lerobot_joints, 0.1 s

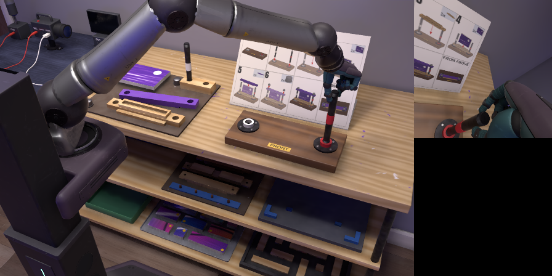R joints 64 53 14 59 9 36 -35, 499 -547 213, 0 0 -100, 87 -49 0, 13, tips 15 28 124, 17 67 125, 6 45 69, -10 42 62, -21 40 56. Torso joints 756. Base. Camera -499 -653 847, 69 35 -63, 42 -91 -4
{"j1.pos": 63.5, "j2.pos": 52.7, "j3.pos": 14.1, "j4.pos": 59.0, "j5.pos": 9.4, "j6.pos": 36.3, "j7.pos": -34.7, "grip.pos": 14, "thumb_x.pos": 14.9, "thumb_y.pos": 27.9, "thumb_z.pos": 124.0, "index_x.pos": 16.9, "index_y.pos": 66.9, "index_z.pos": 125.2, "middle_x.pos": 6.4, "middle_y.pos": 45.2, "middle_z.pos": 69.5, "ring_x.pos": -10.1, "ring_y.pos": 42.3, "ring_z.pos": 61.7, "little_x.pos": -21.3, "little_y.pos": 40.4, "little_z.pos": 56.1, "t1.pos": 756.2, "forward.pos": 0.0, "left.pos": 0.0, "turn_left.pos": 0.0}

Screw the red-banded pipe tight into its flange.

{"j1.pos": 63.5, "j2.pos": 52.7, "j3.pos": 14.1, "j4.pos": 59.0, "j5.pos": 9.4, "j6.pos": 36.3, "j7.pos": -34.7, "grip.pos": 7, "thumb_x.pos": -0.1, "thumb_y.pos": 33.9, "thumb_z.pos": 124.0, "index_x.pos": 29.9, "index_y.pos": 60.9, "index_z.pos": 125.2, "middle_x.pos": 6.3, "middle_y.pos": 45.1, "middle_z.pos": 69.5, "ring_x.pos": -10.2, "ring_y.pos": 42.3, "ring_z.pos": 61.6, "little_x.pos": -20.9, "little_y.pos": 40.5, "little_z.pos": 56.3, "t1.pos": 756.2, "forward.pos": 0.0, "left.pos": 0.0, "turn_left.pos": 0.0}
